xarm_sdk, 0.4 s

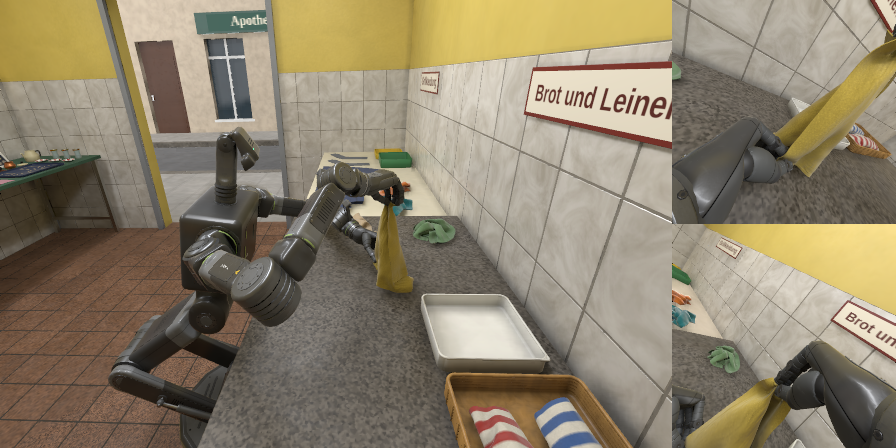R 547 -106 283, 46 34 -82, 66 49 57, 0, tips 13 39 125, 22 49 125, 5 50 126, -12 47 122, -28 49 109. L 522 -60 71, 0 -93 -38, -100 0 0, 0, tips 14 -42 124, 21 -51 126, 1 -50 126, -13 -47 121, -28 -49 110. Base. Camera 381 -968 604, 1 91 -41, 100 -3 -3
right.set_servo_cartesian([546.9, -105.6, 283.1, 145.0, 0.0, 126.4])
right.set_gripper_position(0)
right.move_thumb(13.2, 39.1, 124.6)
right.move_index(22.0, 48.7, 125.2)
right.move_middle(5.3, 50.0, 126.0)
right.move_ring(-12.4, 46.9, 121.7)
right.move_little(-28.0, 49.3, 109.4)
left.set_servo_cartesian([521.9, -59.7, 70.8, -179.7, -67.8, -90.2])
left.set_gripper_position(0)
left.move_thumb(13.5, -41.7, 124.4)
left.move_index(20.9, -50.7, 125.7)
left.move_middle(1.3, -50.3, 126.1)
left.move_ring(-12.9, -47.0, 121.4)
left.move_little(-27.8, -49.1, 109.6)
base.move(0.0, 0.0, 0.0)

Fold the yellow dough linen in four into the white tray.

right.set_servo_cartesian([552.2, -106.4, 283.7, 146.2, -0.1, 124.8])
right.set_gripper_position(1)
right.move_thumb(19.4, 75.9, 105.6)
right.move_index(18.9, 27.9, 114.8)
right.move_middle(5.0, 38.9, 120.2)
right.move_ring(-12.4, 47.6, 121.7)
right.move_little(-27.9, 49.6, 109.3)
left.set_servo_cartesian([527.4, -44.2, 75.8, -178.1, -64.9, -91.7])
left.move_thumb(20.2, -76.8, 105.6)
left.move_index(19.1, -29.2, 115.8)
left.move_middle(4.7, -38.7, 120.3)
left.move_ring(-12.9, -46.9, 121.4)
left.move_little(-27.7, -49.0, 109.6)
base.move(0.0, -0.1, 0.0)
